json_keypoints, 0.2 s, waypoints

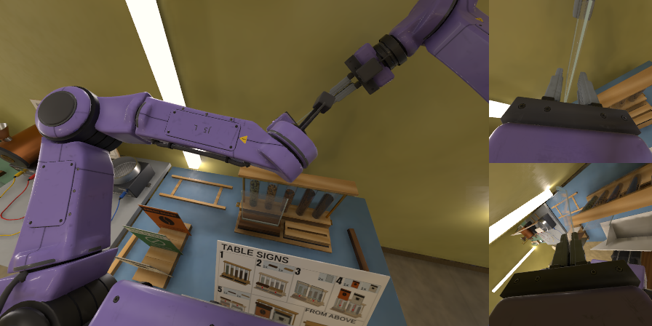R 582 -116 1270, -3 60 -80, -38 -74 -55, 7. L 507 -38 1219, 90 -16 -40, -38 -74 -56, 30. Base. Camera 128 16 1474, 67 14 -73, 20 -98 0
{"right": {"points": [584.8, -188.5, 1365.8, 586.9, -106.1, 1277.5, 576.5, -126.5, 1262.4]}, "left": {"points": [398.7, -19.7, 1267.1, 497.5, -56.9, 1204.8, 516.5, -19.6, 1232.9]}, "base": [0.0, 0.0, 0.000]}

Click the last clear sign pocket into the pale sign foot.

{"right": {"points": [584.8, -188.7, 1366.6, 584.8, -109.1, 1276.2, 577.3, -124.1, 1265.3]}, "left": {"points": [378.9, -16.8, 1274.9, 477.7, -54.0, 1212.6, 496.6, -16.7, 1240.7]}, "base": [0.1, 0.0, 0.000]}
